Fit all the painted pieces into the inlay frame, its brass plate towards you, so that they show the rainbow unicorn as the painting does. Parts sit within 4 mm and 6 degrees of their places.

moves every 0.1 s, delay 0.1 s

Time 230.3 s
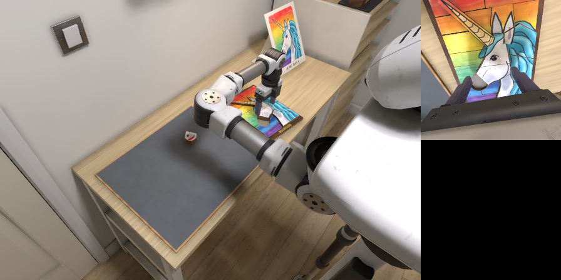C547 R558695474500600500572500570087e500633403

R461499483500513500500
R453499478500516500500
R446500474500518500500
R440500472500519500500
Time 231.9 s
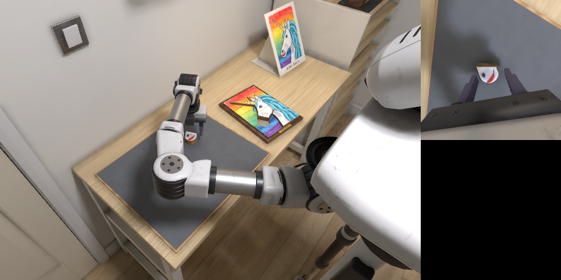C547 R483698440500600499600500492058e478637349

hold
R500500501
hold
hold
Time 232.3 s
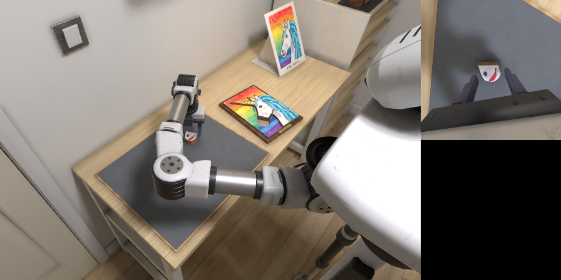C547 R482698440499600499600500491058e478637348

hold
R500501500
R500502500
R500504500501500500500
R500506500
R500508500
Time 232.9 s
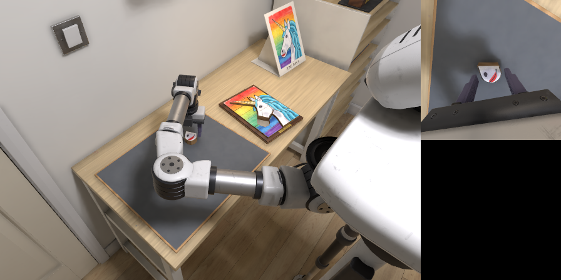C547 R482699440499600499600501491058e478638348

R500507500
R500505500
hold
R500501500
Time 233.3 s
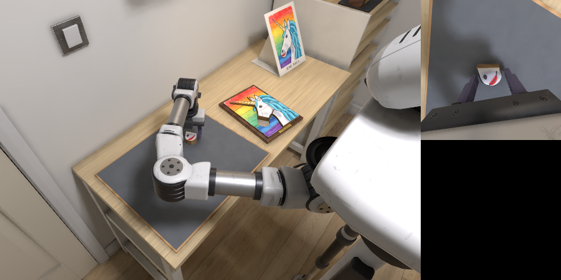C547 R482702440499600500600501491058e478639348

R500500500500500500460
R500500500500500500460
R500500500500500500460
hold
R500500500500500500490
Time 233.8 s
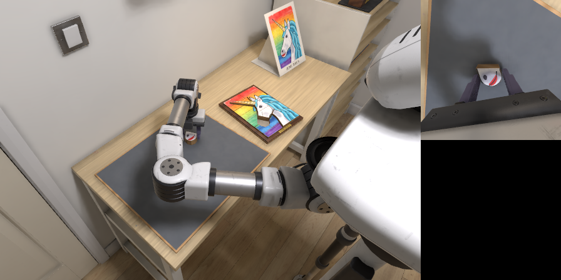C547 R482702440499600500600501491049e478639348

R500500500500500500490
R500500500500500500490
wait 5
R500498500
R500495500
R500489500
R501483500
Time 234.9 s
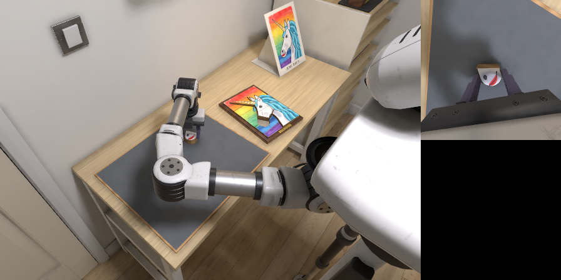C547 R482701440499600500600501491048e478639348

R504480501
R509481503
R519487506
R529493509
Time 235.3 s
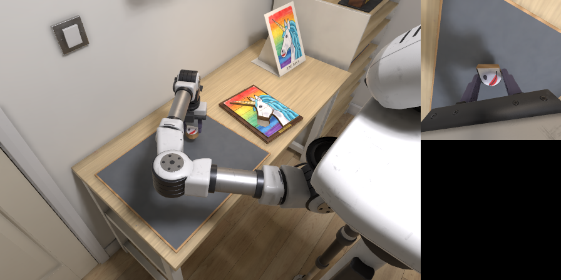C547 R485693440499600500600501492048e479635349

R541498512
R550499515
R560499518
R566500520e507500539
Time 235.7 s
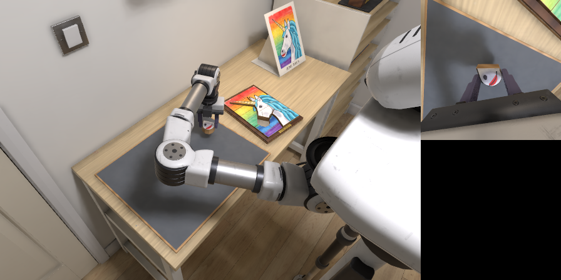C547 R503692446499600500600501491048e479633355

R569500520e510501544
R569501520500501499500
R566501520
R563502519
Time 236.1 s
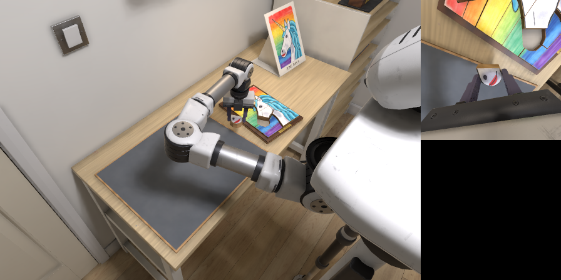C547 R531692454499600500600501491048e483633373

R554504516
R545505513
R533506510
R523505507
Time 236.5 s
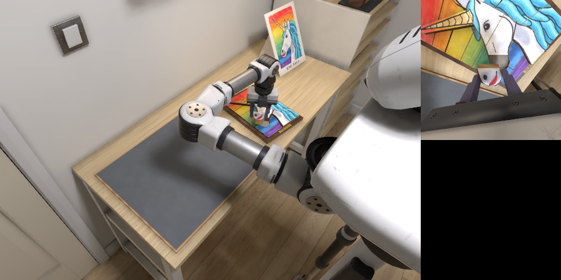C547 R552694460499600500600501491048e491632390

R513503504
R506501502
hold
hold
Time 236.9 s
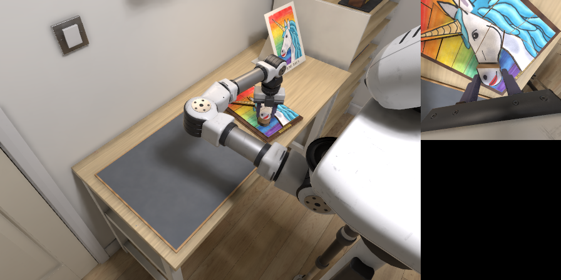C547 R557695461500600500600500491048e494633395

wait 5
R500501500500500501500
hold
R500502500
R500502500
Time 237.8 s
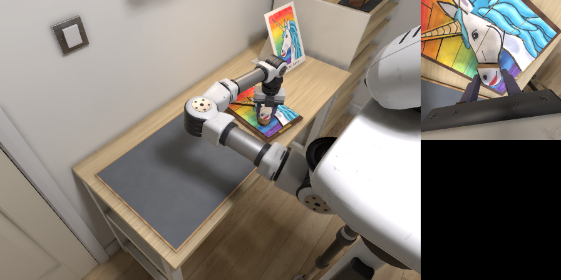C547 R557695461499600500600501491048e494633395

R500503500
R500503500
R500504501
R500504501499500499500
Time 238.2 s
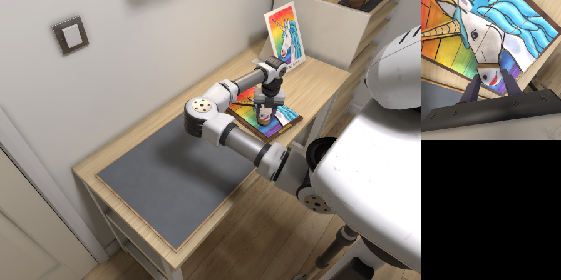C547 R557696461499600500600501491048e494633395

R500504501
R500504500
R500504500
R500504500
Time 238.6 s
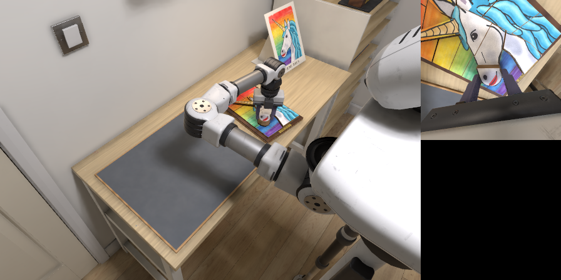C547 R557698462500600499600500491048e494634395

R500504499501500500500
R500505499502500500500
R500506499
R500505500
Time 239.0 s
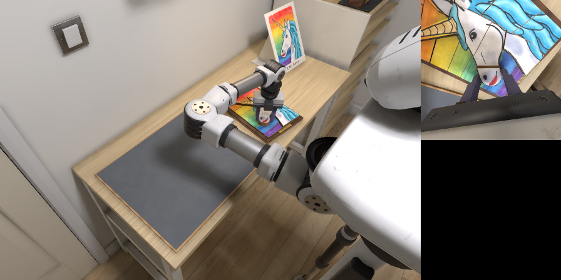C547 R556700461500600501600501491048e494635395

R500504500
R500503500
hold
hold
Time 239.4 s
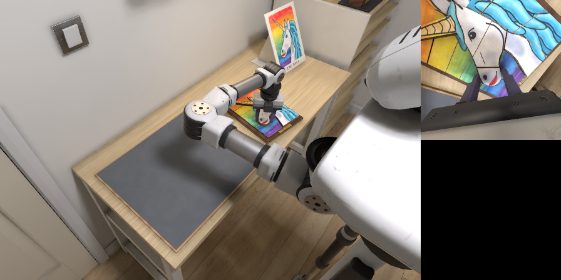C547 R556702461500600501600501491048e493636395

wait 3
R500501500500500500514
R500501500500500500504
hold
hold
R500498500
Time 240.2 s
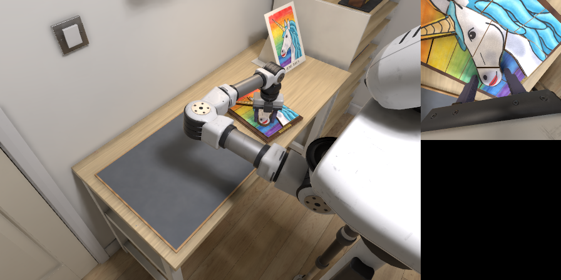C547 R556702461499600501600501491052e494636395

R500495500
R500487500
R500476500
R500465502e502486500
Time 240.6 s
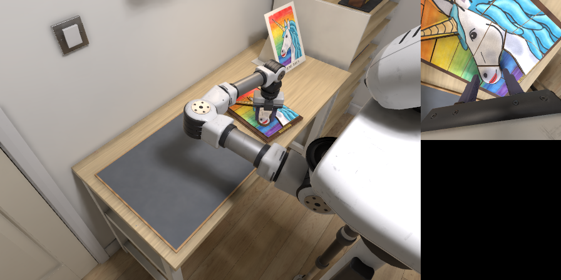C547 R556698461500600501600501491052e494635395

R500458506
R501455514500500500540
R501453523499500500540
R501453532499500500540
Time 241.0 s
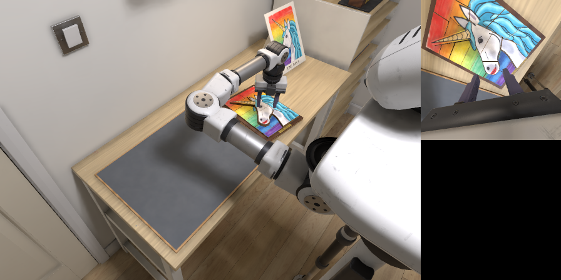C547 R557681465500600501600501491052e495628396

R502454540499499500540
R502459543500499501540
R502466542500500501534
R501477536
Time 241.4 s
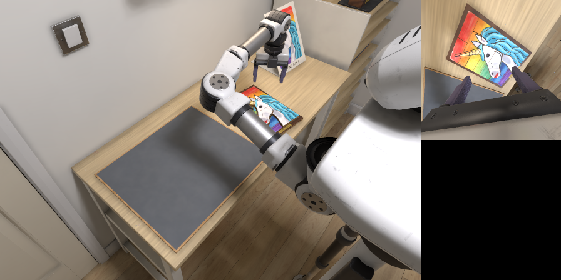C547 R558663481499600500600501492092e505619405

R501488527
R501496517
R500500509
hold
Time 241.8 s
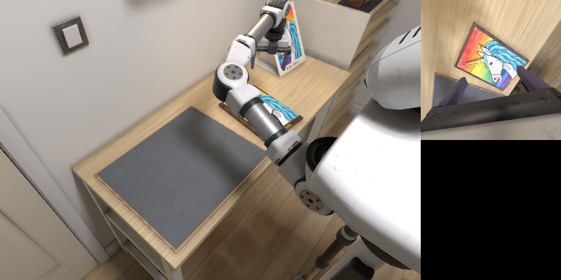C547 R558658491499600500600501491110e514617412

R500501501
hold
hold
hold
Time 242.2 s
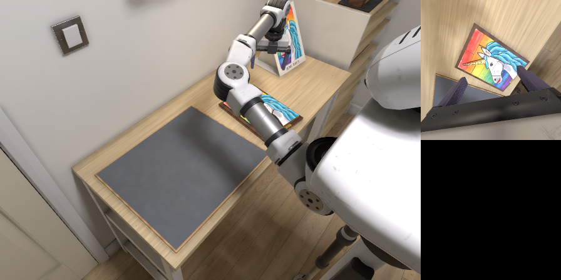C547 R558658492499600500600501491110e515617413

hold
hold
hold
hold
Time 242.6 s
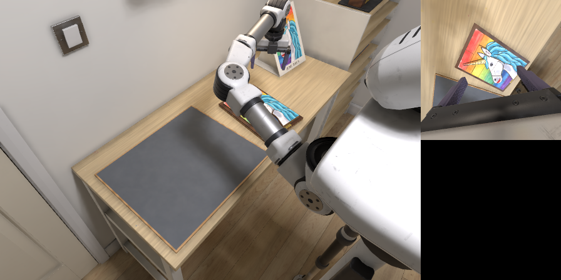C547 R558658492499600500600501491110e515617413

done
